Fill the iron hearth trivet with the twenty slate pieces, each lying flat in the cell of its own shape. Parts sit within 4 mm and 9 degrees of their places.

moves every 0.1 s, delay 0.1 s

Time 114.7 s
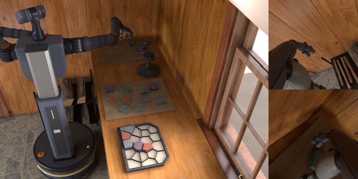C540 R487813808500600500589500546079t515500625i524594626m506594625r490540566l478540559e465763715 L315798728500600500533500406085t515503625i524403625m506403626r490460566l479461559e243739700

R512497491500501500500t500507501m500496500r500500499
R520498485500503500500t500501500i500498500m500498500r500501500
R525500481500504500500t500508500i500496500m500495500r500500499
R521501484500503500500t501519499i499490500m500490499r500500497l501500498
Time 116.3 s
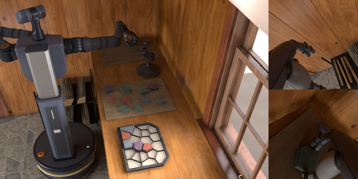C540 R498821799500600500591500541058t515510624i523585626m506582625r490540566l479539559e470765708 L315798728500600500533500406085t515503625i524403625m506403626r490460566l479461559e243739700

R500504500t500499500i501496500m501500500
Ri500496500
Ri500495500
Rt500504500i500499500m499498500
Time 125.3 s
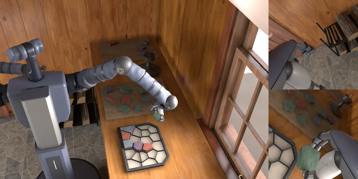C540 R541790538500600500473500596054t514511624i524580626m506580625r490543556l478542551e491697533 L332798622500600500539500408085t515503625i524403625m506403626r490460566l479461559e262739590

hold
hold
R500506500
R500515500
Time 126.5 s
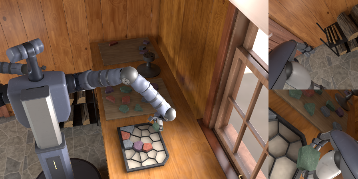C540 R542813538500600500474500596054t515511624i524580626m506580625r490543556l478542551e498711529 L332798622500600500539500408085t515503625i524403625m506403626r490460566l479461559e262739590

hold
hold
R500505500499499499500
R500511500
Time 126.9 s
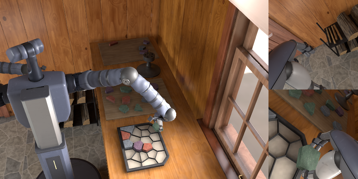C540 R542814538500600500474500597054t516511624i524580625m506580625r490543556l478542551e498711529 L332798622500600500539500408085t515503625i524403625m506403626r490460566l479461559e262739590

R500513500500499500500
R500512500
R500509500
R500505500
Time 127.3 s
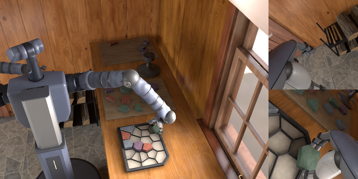C540 R542819538500600500473500596054t516511624i524581625m506580625r490543556l478542551e500715529 L332798622500600500539500408085t515503625i524403625m506403626r490460566l479461559e262739590

Re499503496
hold
hold
hold
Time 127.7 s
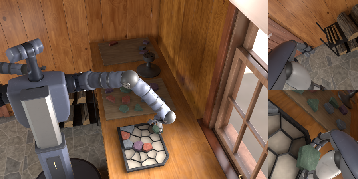C540 R542819538501600500473500596054t515511624i524580625m506580625r490543556l478542551e499715528 L332798622500600500539500408085t515503625i524403625m506403626r490460566l479461559e262739590

R500495500
R499488499t500514499m500493499
R498483494500501499500
R494482487
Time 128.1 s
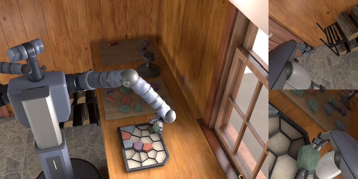C540 R542816538500600500473500596054t515511624i524580625m506580625r490543556l478542551e499713528 L333798622500600500539500408085t515503625i524403625m506403626r490460566l479461559e262739590

R490488478500503499500
R489497473500504499500
R492502478500503499500e491501482
R495503486500502500500e492502484
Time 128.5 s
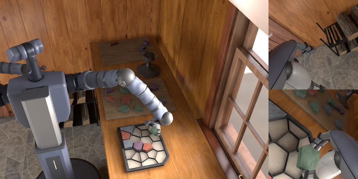C540 R538813528503600500478501597054t515511624i524580625m506580625r490543556l478542551e493709521 L332798622500600500539500408085t515503625i524403625m506403626r490460566l479461559e262739590

R497502494
R499500498
hold
R500499500
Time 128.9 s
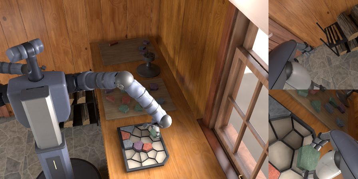C540 R537814526502600500479501598054t515511624i524580625m506580625r490543556l478542551e492710519 L332798622500600500539500408085t515503625i524403625m506403626r490460566l479461559e262739590

hold
hold
R500505500
R500511501499501499500
R500513501e499508493
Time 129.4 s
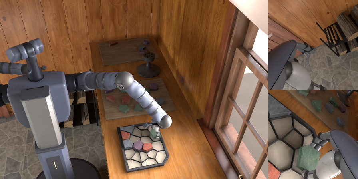C540 R537816526503600499479502598054t515511624i524580625m506580625r490543556l478542551e493711519 L332798622500600500539500408085t515503625i524403625m506403626r490460566l479461559e262739590

R500512500e498509491
R500508500e499508493
R499505500
R500502500
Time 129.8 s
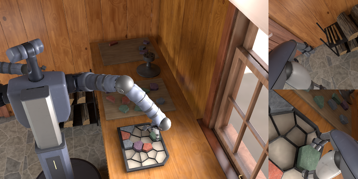C540 R537820526503600499480502598054t515511624i524580625m506580625r490543556l478542551e492715516 L332798622500600500539500408085t515503625i524403625m506403626r490460566l479461559e262739590

hold
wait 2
R499500500t500507500i500497500m500496500
Rt500499500i500499500m500499500
Rt500499500i500501500m500501500
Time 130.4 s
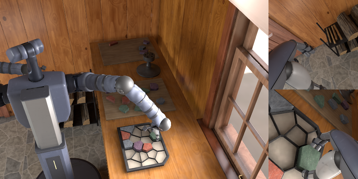C540 R537821526503600499480502598055t515510625i524581625m506580625r490543556l478542551e493715516 L332798622500600500539500408085t515503625i524403625m506403626r490460566l479461559e262739590

R500499500t500498500i500503500m500503500
R500497500t500497500i500504500m500504500
R500495500t500493500i500508500m500508500r500499502l500499501
R500491500t500486500i500515500m500515500r500496504l501498505
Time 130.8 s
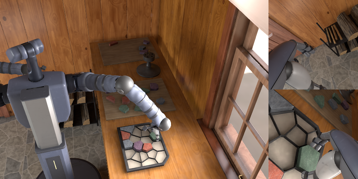C540 R537820526503600499480502598061t515508625i524583625m506583625r490543556l478542551e493715516 L332798622500600500539500408085t515503625i524403625m506403626r490460566l479461559e262739590

R500485501500501500500t500484499i500516500m500519500r500499505l500499503
R501481508500503501500r500499503l501499505
R502481519500505502500r500501504l500499504
R505487536500510503500i500503500
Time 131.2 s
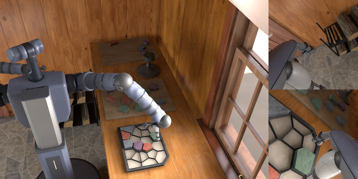C540 R537813529502600499483502598096t515490624i524602625m506604626r490541561l478540556e491708519 L332798622500600500539500408085t515503625i524403625m506403626r490460566l479461559e262739590

R508493552500515504500r500500503l500499502
R509496562500517505500r500500502l501500501
R508497565500518506500l501500501
R505497565501519506500r500499501
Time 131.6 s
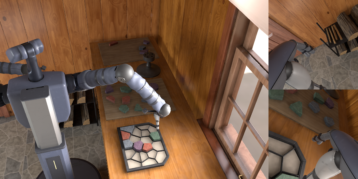C540 R540810552495600498504502600096t515490624i524603625m506604625r490541565l479539559e494702531 L332798622500600500539500408085t515503625i524403625m506403626r490460566l479461559e262739590

R503497564502519505500r500499501
R501498563502519505500
R498498561503519505500
R494498560503519505500
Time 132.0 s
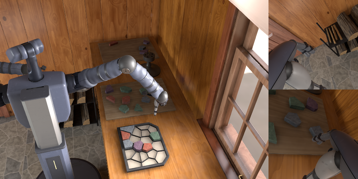C540 R541809580486599503533502595096t515490624i524602625m506604625r490540566l479539559e496699543 L332798622500600500539500408085t515503625i524403625m506403626r490460566l479461559e262739590

R491498559503519504500
R487499557504519504500
R483499555504519504500
R478500554504519504500
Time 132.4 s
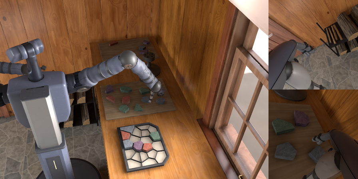C540 R536809606481598512558501581096t515490624i524602625m506604625r490540566l479539559e497699548 L332798622500600500539500408085t515503625i524403625m506403626r490460566l479461559e262739590

R475501552504519504500e514533473
R471500550504519504500e518546473
R468500549505519503500e519551488
R465501548505519502500
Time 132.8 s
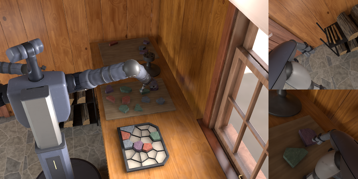C540 R524809629480595523579502561096t515490624i524602625m506604625r490540566l479539559e504717540 L332798622500600500539500408085t515503625i524403625m506403626r490460566l479461559e262739590

R461501548505519502500
R457501547505520502500
R455502545505520501500
R453503543506519501500
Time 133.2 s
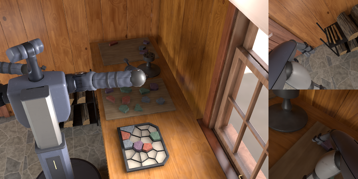C540 R507809651485592536593501536096t515490624i524602625m506604625r490540566l479539559e510733556 L332798622500600500539500408085t515503625i524403625m506403626r490460566l479461559e262739590

R451503542506519501500
R456503537505517501500
R464504530504513500500
R476503519502509500500
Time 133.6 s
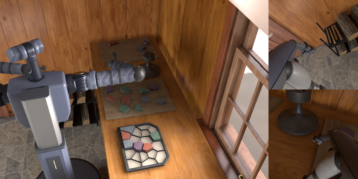C540 R487810668495589546599500511096t515490624i524602625m506604625r490540566l479539559e508744583 L332798622500600500539500408085t515503625i524403625m506403626r490460566l479461559e262739590

R486503511501506500500
R494501505
hold
R500500499
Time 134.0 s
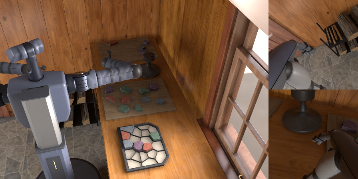C540 R482811673499588548600500503096t515490624i524602625m506604625r490540566l479539559e505747589 L332798622500600500539500408085t515503625i524403625m506403626r490460566l479461559e262739590

hold
hold
B505500500
B513500500
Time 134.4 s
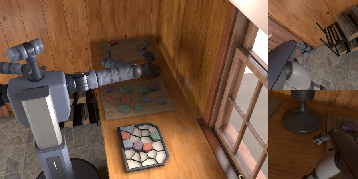C540 R482811673499588548600500504096t515490624i524602625m506604625r490540566l479539559e505747590 L332798622500600500539500408085t515503625i524403625m506403626r490460566l479461559e262739591

B522500499
B531500498
B539500497
B547500496
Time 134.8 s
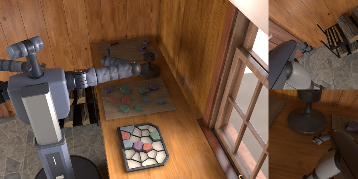C540 R480811683499588548600500504096t515490624i524602625m506604625r490540566l479539559e502747602 L330798633500600500539500408085t515503625i524403625m506403626r490460566l479461559e259739604

B553500496
B558500496
B563500495
B566499495
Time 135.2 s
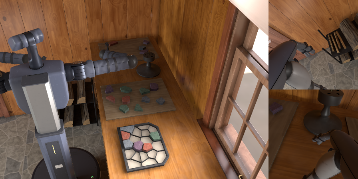C540 R475811705499588548600500502096t515490624i524602625m506604625r490540566l479539559e497747624 L325798656500600500538500407085t515503625i524403625m506403626r490460566l479461559e254739629

B568499495
B569500497
B569500498
B567500496
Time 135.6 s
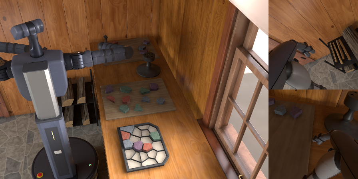C540 R470811733500588548600500501096t515490624i524602625m506604625r490540566l479539559e491747652 L319798686500600500537500407085t515503625i524403625m506403626r490460566l479461559e248739660

B564500495
B560500495
B554500495
B548500496
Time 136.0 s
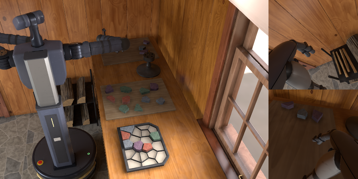C540 R466811758500588548600500500096t515490624i524602625m506604625r490540566l479539559e486747676 L314798714500600500535500406085t515503625i524403625m506403626r490460566l479461559e243739687

B541500497
B533500498
B525500499
B516500499
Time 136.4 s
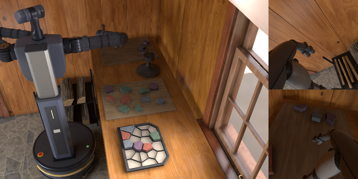C540 R463811774501588547600500499096t515490624i524602625m506604625r490540566l479539559e483747690 L311798731500600499535500406085t515503625i524403625m506403626r490460566l479461559e240739703

hold
hold
hold
hold
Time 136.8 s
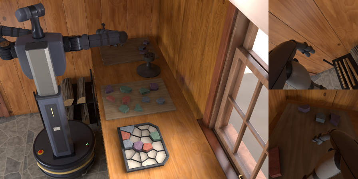C540 R463811776501588548600500499096t515490624i524602625m506604625r490540566l479539559e483747691 L311798733500600500534500406085t515503625i524403625m506403626r490460566l479461559e240739705

hold
R507499504
R517496508
R533495514
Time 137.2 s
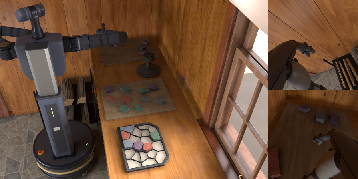C540 R465811777501588548600500499096t515490624i524602625m506604625r490540566l479539559e483747691 L311798733500600500535500406085t515503625i524403625m506403626r490460566l479461559e240739704

R547496520
R556499525
R558500527
R559501527
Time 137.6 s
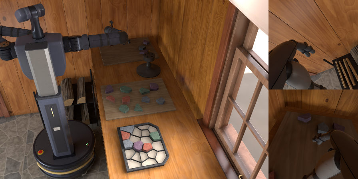C540 R486810786501588547600500499096t515490624i524602625m506604625r490540566l479539559e483746690 L311798733500600500535500406085t515503625i524403625m506403626r490460566l479461559e240739704

R560502526
R561504526
R559506526
R551507524
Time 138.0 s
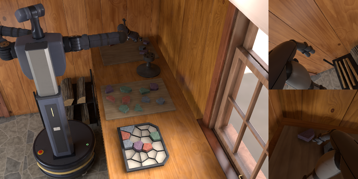C540 R509811796500588547600500499096t515490624i524602625m506604625r490540566l479539559e481749695 L311798733500600500535500406085t515503625i524403625m506403626r490460566l479461559e240739704

R540506519e483508530
R527505513e485508526 L500500500
R517503508501499499500e489506516
R507503503
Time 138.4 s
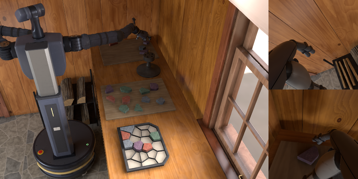C540 R527813805500588548600500499096t515490624i524602625m506604625r490540566l479539559e474753708 L311798733500600500535500406085t515503625i524403625m506403626r490460566l479461559e240739704

R502500501
hold
hold
R501506501
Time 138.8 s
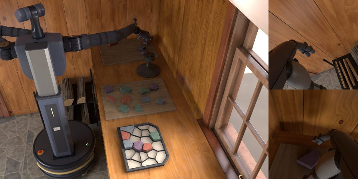C540 R529814805500588548600500500096t515490624i524602625m506604625r490540566l479539559e473754710 L311798733500600500535500406085t515503625i524403625m506403626r490460566l479461559e240739705

R502512500
R501516500
R500515500
R500511500
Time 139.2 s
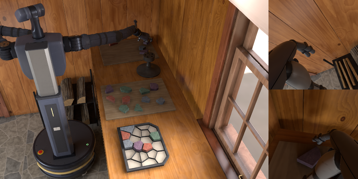C540 R530819806500588548600500500096t515490624i524602625m506604625r490540566l479539559e472756711 L311798733500600500535500406085t515503625i524403625m506403626r490460566l479461559e240739705

R500506499
R496503499
R493501498
R488500497
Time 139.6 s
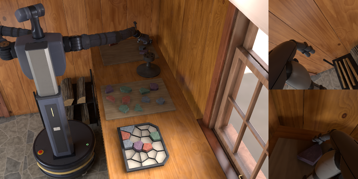C540 R528822805500588548600500500096t515490624i524602625m506604625r490540566l479539559e471757711 L311798733500600500535500406085t515503625i524403625m506403626r490460566l479461559e240739705

R483499496
R477499495
R473500494m500499500
R470500494500500501500
